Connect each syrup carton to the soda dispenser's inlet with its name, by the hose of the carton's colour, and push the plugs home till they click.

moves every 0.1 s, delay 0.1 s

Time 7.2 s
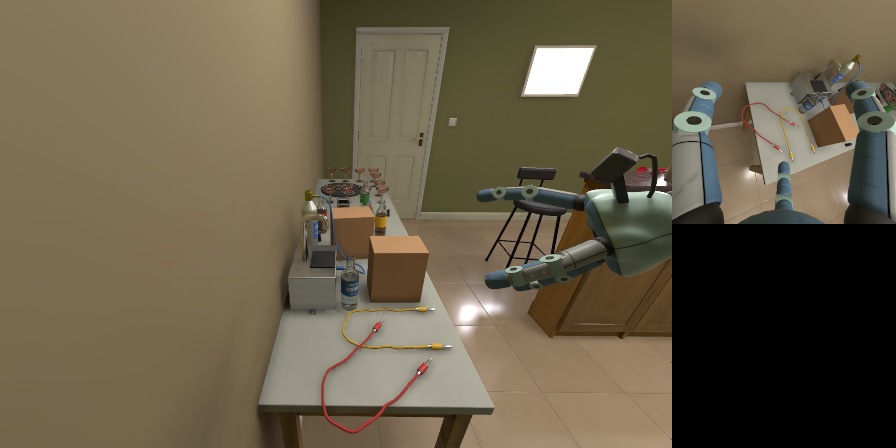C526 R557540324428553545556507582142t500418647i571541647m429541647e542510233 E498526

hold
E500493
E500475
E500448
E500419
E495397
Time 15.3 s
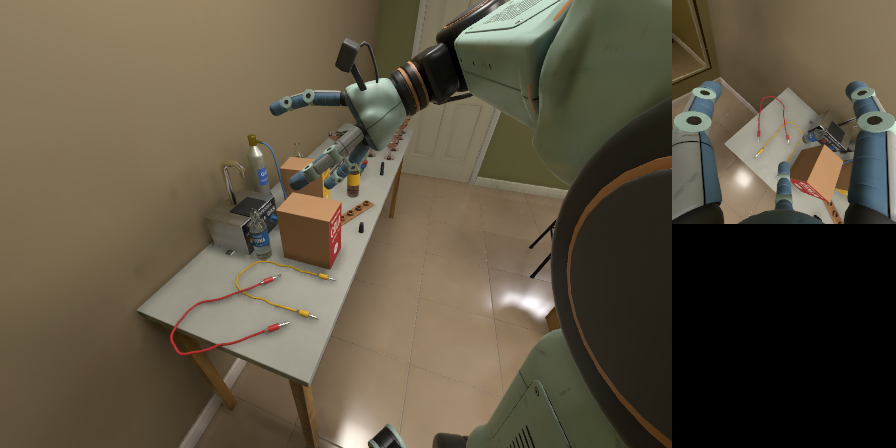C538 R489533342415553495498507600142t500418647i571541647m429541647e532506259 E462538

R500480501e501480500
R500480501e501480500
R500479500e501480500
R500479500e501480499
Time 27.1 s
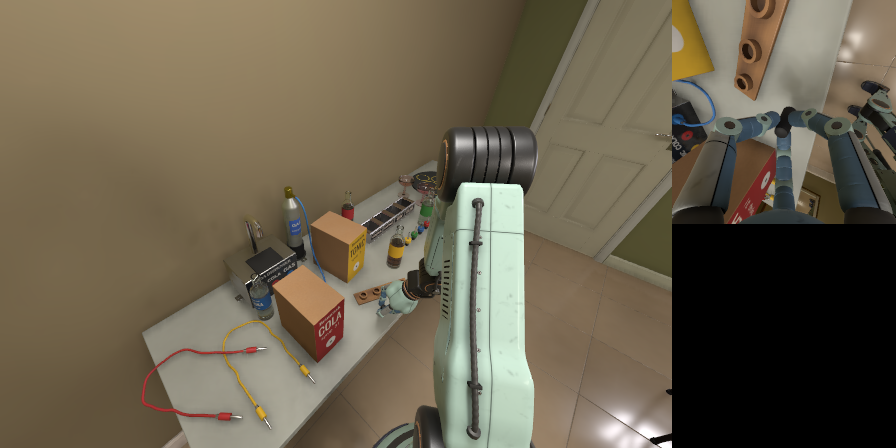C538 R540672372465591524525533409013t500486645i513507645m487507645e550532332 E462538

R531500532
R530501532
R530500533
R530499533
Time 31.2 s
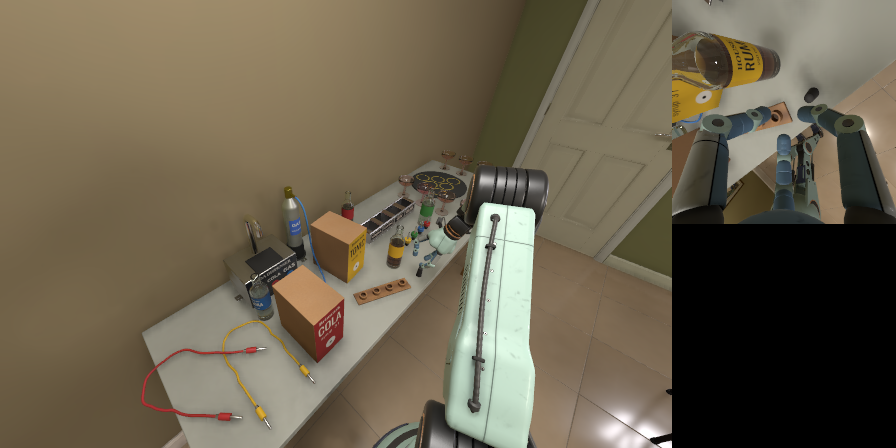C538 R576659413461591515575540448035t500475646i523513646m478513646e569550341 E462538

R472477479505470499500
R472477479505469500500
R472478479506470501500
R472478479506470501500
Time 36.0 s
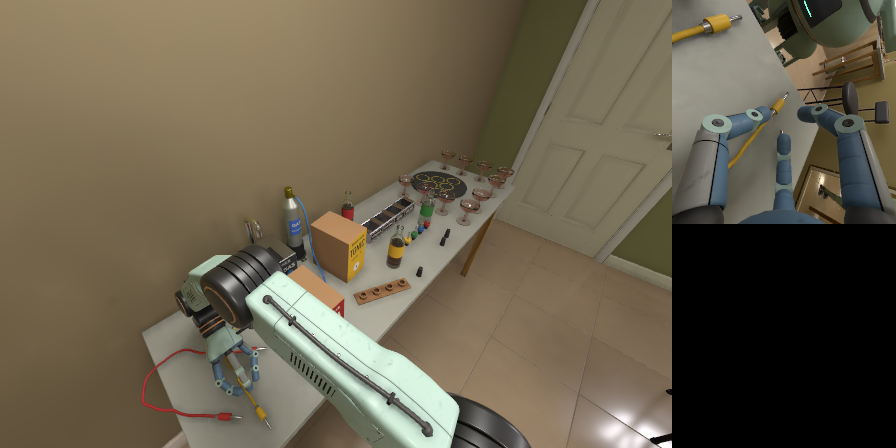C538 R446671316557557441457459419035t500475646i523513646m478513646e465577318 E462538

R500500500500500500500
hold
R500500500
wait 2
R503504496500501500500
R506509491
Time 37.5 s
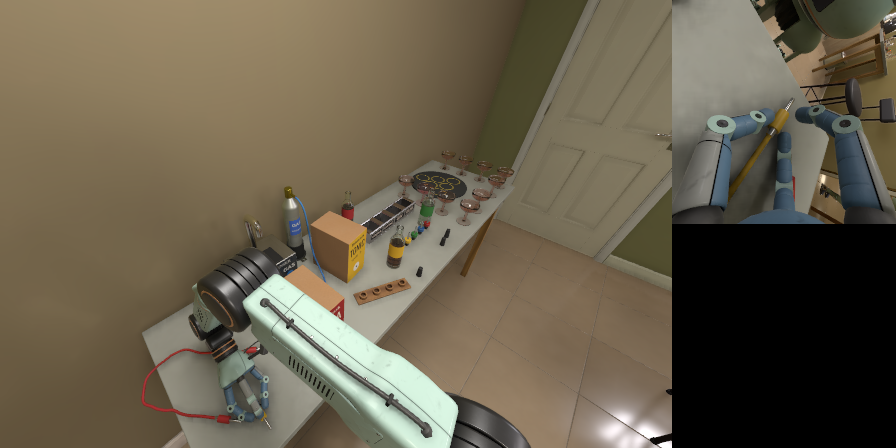C538 R453683305555557438454459421027t500480646i520512646m482511646e464577317 E462538

R500505499i497498501m502497501
R500506499i496498501m502497501
R500506499500501501500t500495501i496498500m497499500
R500506498i495497500m496498500
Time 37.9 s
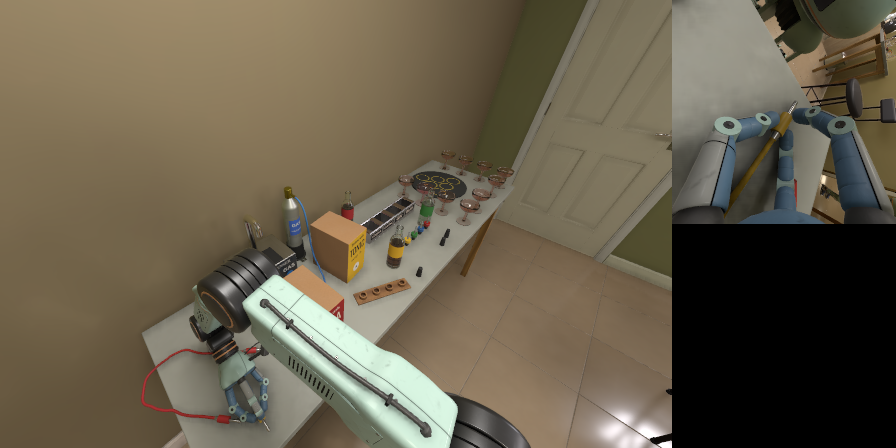C538 R453683305555557438454459421017t500486645i516509647m487512647e464578318 E462538

R499507498t500494502i495497499
Ri495497500
Rt500494503i495497500
Ri496498500
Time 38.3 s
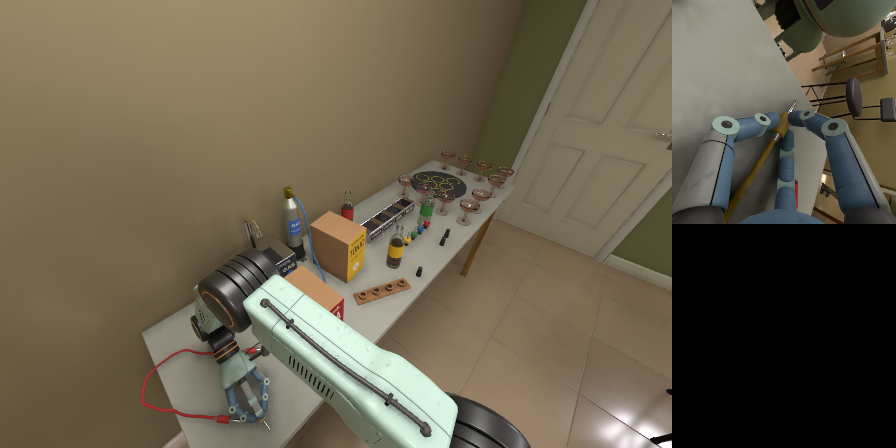C538 R453684305554557438453459422014t500486643i512507647m487512645e464578318 E462538

Rt500496502i496498497m500496499
Rt500500501i493496495m504493498
Rt500501500i491495494m505493497
hold
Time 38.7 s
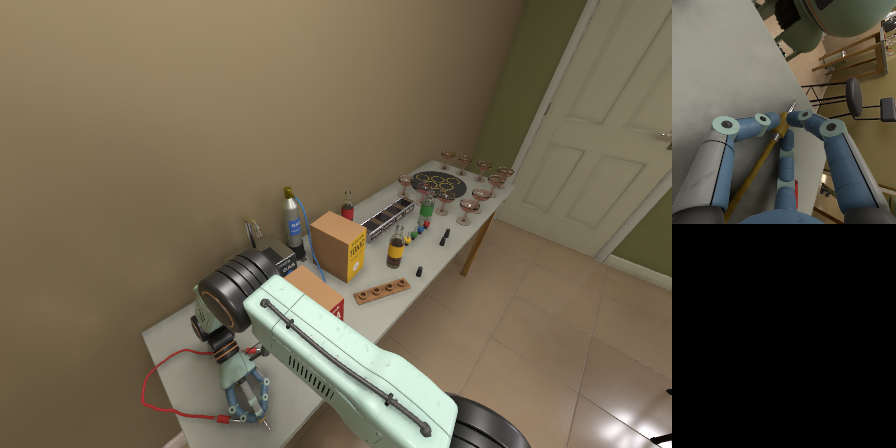C538 R453684305554557438453459422012t500487643i511506647m488512645e464578318 E462538

R499505499t500500501
R498499500
R497492501
R497481503i493496496
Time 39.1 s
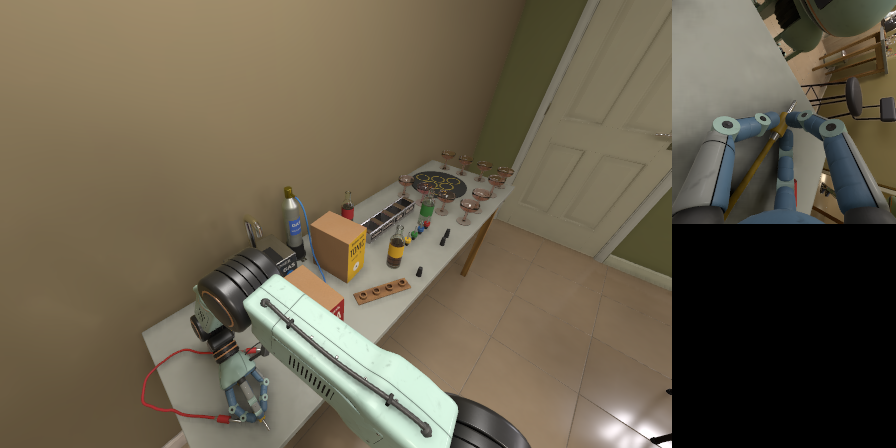C538 R453683305554557438453459422011t500485645i508504645m487510645e464578318 E462538

R497473504t500502499i499500500m503497499
R497475504i501500501m503498499
R498483503
R499492501
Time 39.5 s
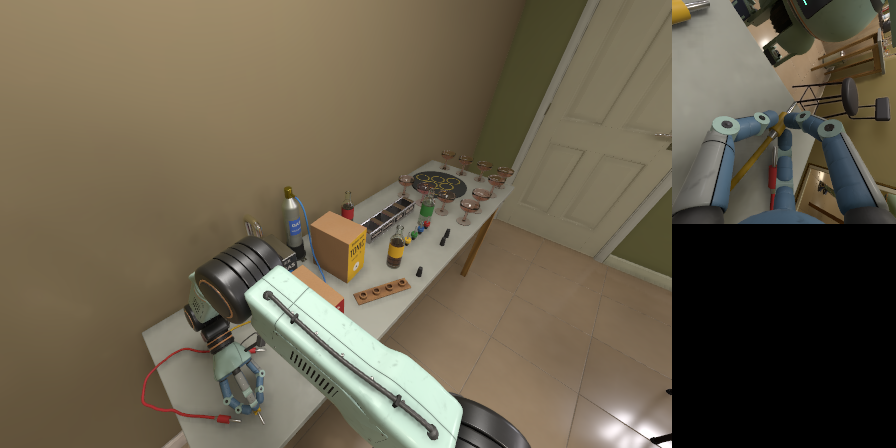C538 R452673306553558438454459422011t500484645i508504645m486509646e466571317 E462538

Rt500504498m504497498
R500500500
hold
Ri499499500
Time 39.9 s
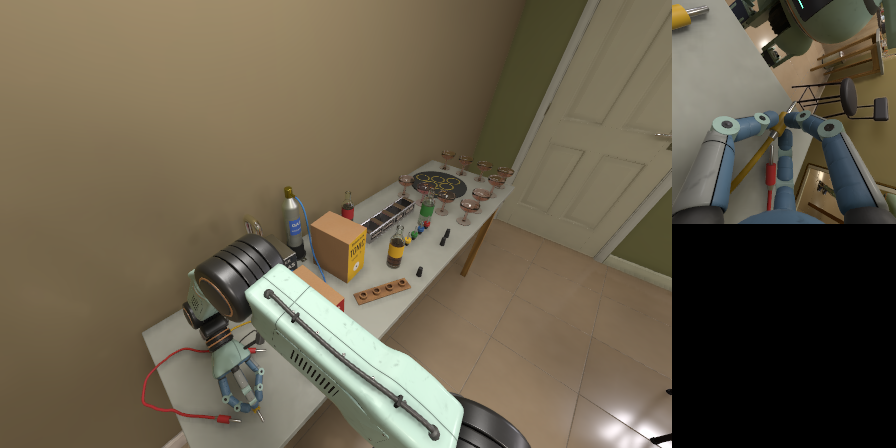C538 R452672307554557438454459422011t500484645i508504646m487510645e466569317 E462538

Rm504496498
R500498500t500505498i498498499m505495497
R501492500500502500500
R502483500500504500500
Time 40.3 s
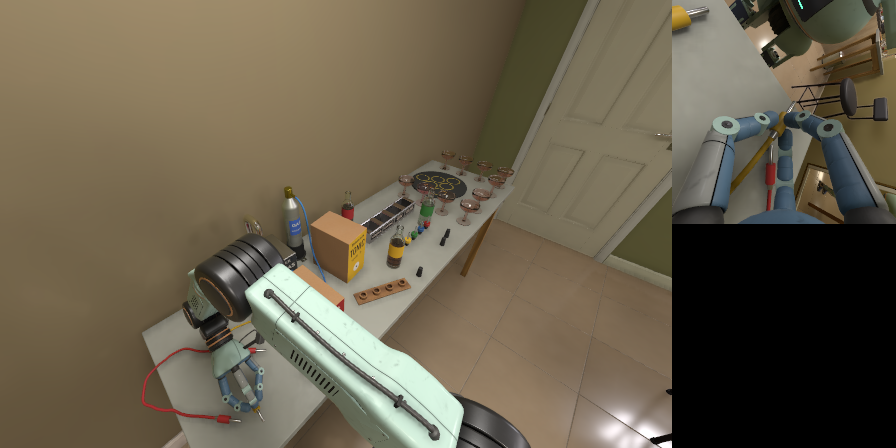C538 R452671307553557438453459422011t500485645i508503646m487510645e466569317 E462538

R503470501500508500500
R503458501500511500500
R504451502500513500500
R504447502500514500500
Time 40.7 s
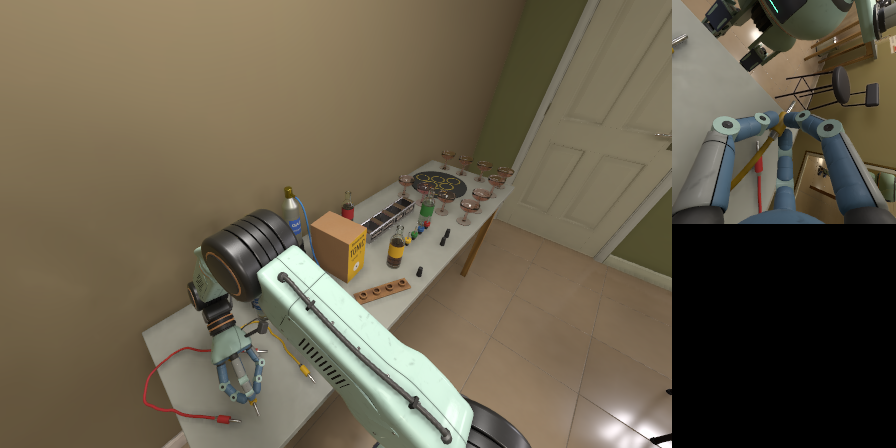C538 R453656307544558431443459429011t500485645i508503646m487509645e472558317 E462538

R504445501500514499500t499506497i498498499m506494497
R505446501499514499500t499507497i497497498m507494496
R505447502499514500500t499508497i496497498m508493496
R506447502499515500500
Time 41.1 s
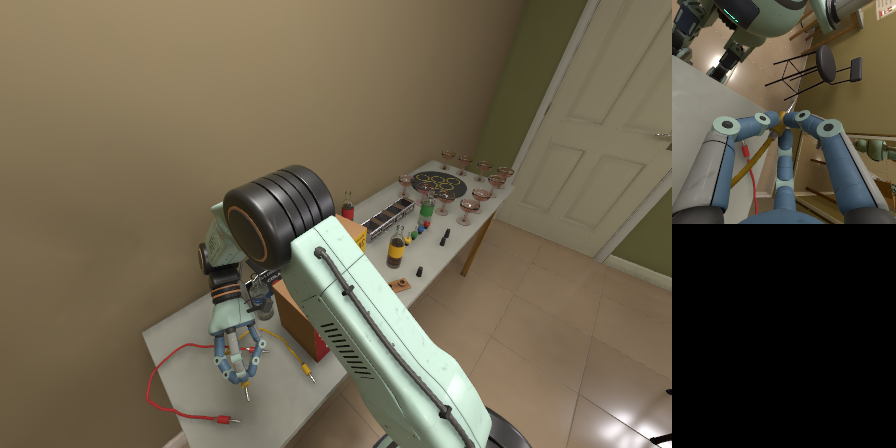C538 R454632307528558423429459443010t500485645i508503646m487509645e485540315 E462538

R508447502499516500500t499508496
R509448503499517500500t499507496
R511447504499519500500t499507496
R513449504499520500500
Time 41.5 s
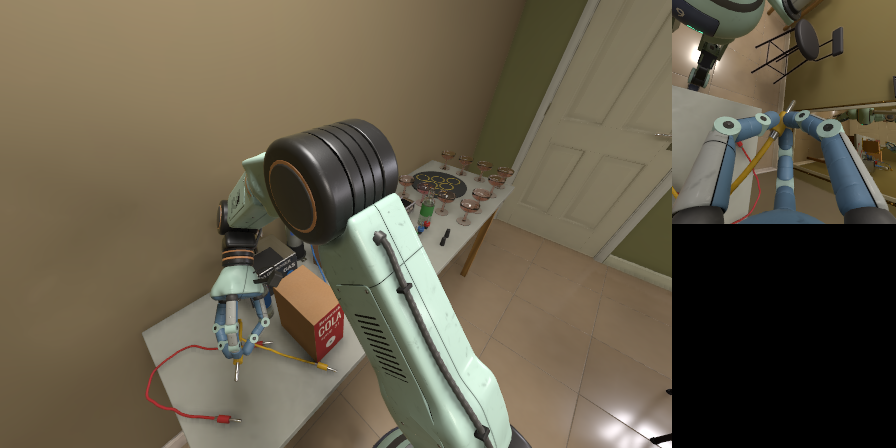C538 R457608308507557418417458463010t500485645i508503646m488509646e500525309 E462538

R515449505498522500500
R516449505498523500500
R516449505499523500500
R516449505499523500500
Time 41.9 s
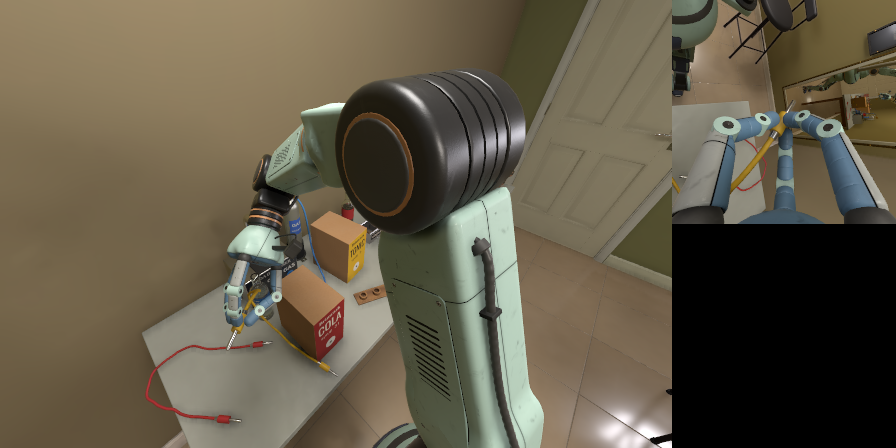C538 R463582311475556421409458499010t500485645i508503646m488509646e521510294 E462538

R517450506498523501500
R519449509498523501500
R521449513499523500500
R522451515499523500500i496499498m507492495
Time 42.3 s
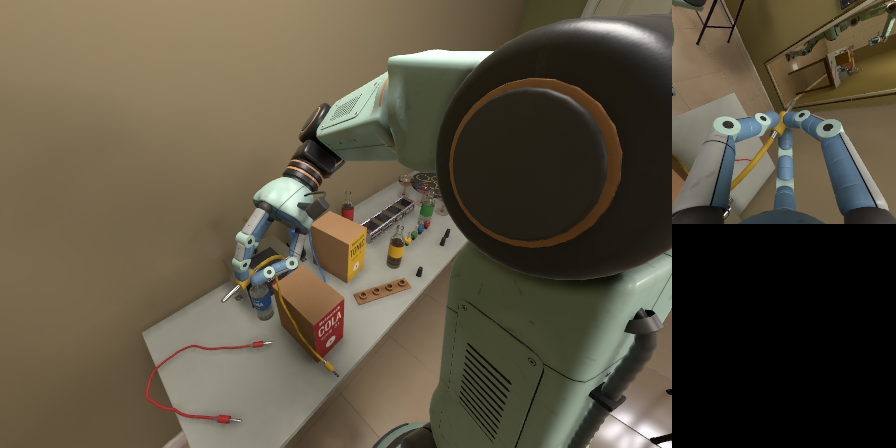C538 R470562315451554432414457528010t500485645i508503646m488509646e531506282 E462538

R524455517499523501500
R524462520499523501500
R525468522499523501500
R526474524499523501500
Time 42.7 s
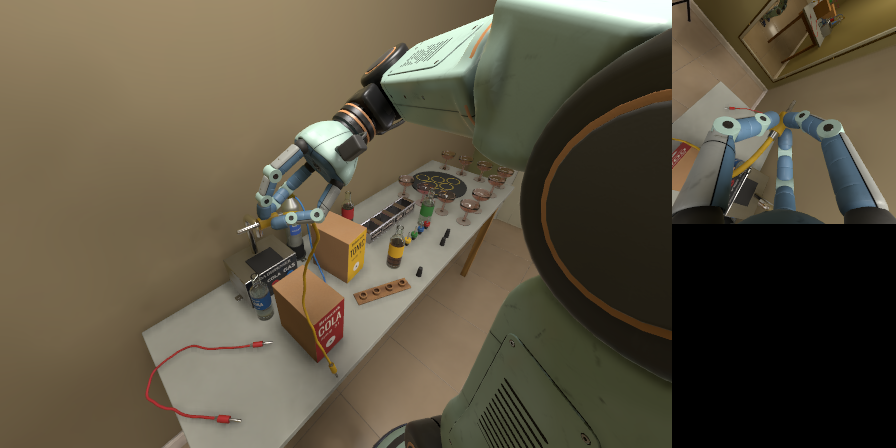C538 R480543324429553453430457557010t500485645i508503646m487509646e535504268 E462538

R526482526499522501500
R527488530499521501500
R528491535500521502500
R528493538500521502500
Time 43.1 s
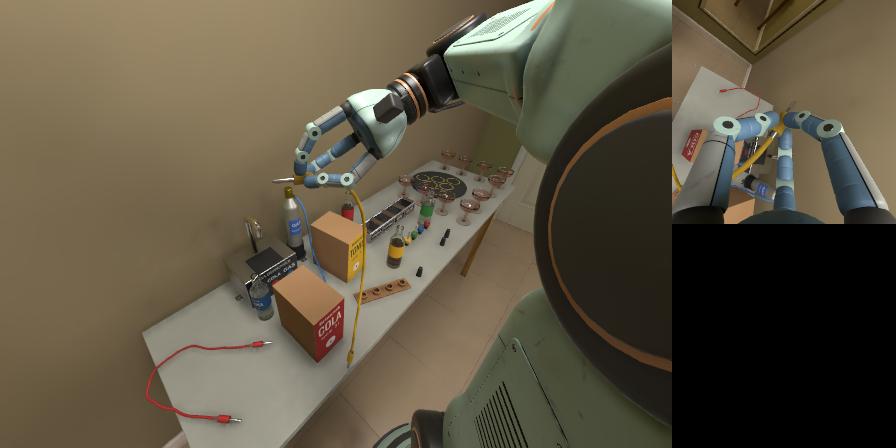C538 R492535337416551479454457577010t500485645i508503646m487509646e534504264 E462538

R526495541500521501500
R522497543500520500500
R517500544500519500500
R511501546500519501500
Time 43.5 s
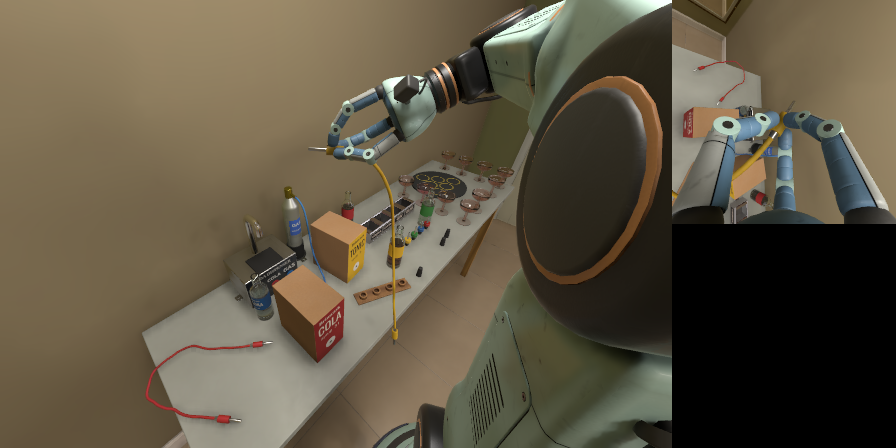C538 R503533356413549505481456588010t500485645i508503646m487509646e533505269 E462538

R505502546500518501500
R501503545501516500500
R498505545500516499500
R494506544500516499500
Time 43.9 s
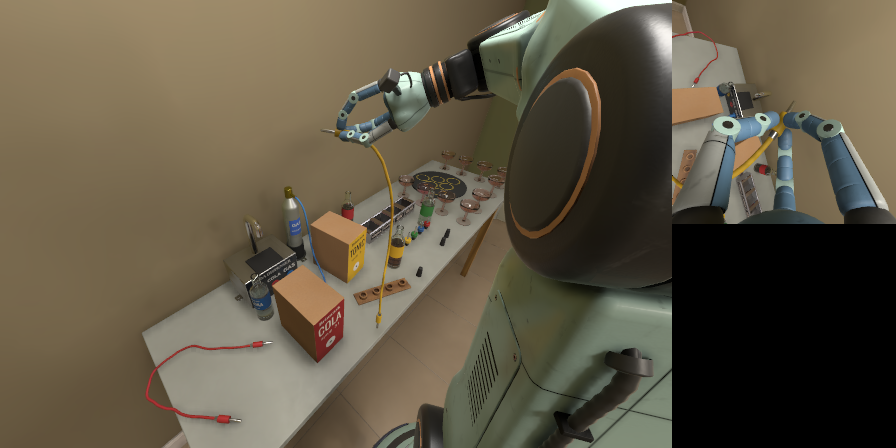C538 R506534377417548527504457590010t500485645i508503646m487509646e535505275 E462538

R491506542500516499500
R489507538500515499500
R487511533500514499500
R484518530500513499500
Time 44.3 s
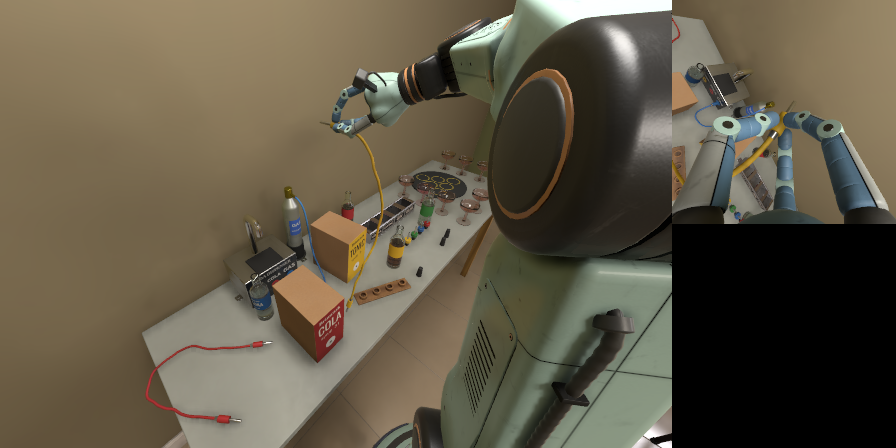C538 R502536395426550545524457587010t500485645i508503646m487509646e536505280 E462538

R480530529500511499500
R477540528500510498500
R479546523500510498500
R484543515499509498500
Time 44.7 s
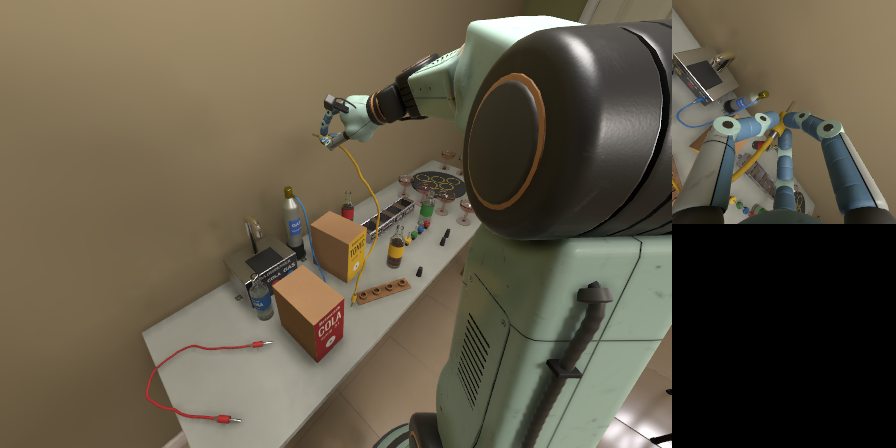C538 R495550408435551556538458582010t500485645i508503646m487509646e535506285 E462538

R490531507499507498500
R494519502500505499500
R497508499t499507497i497498499m506492496
Rt500504498i499499499m504493497
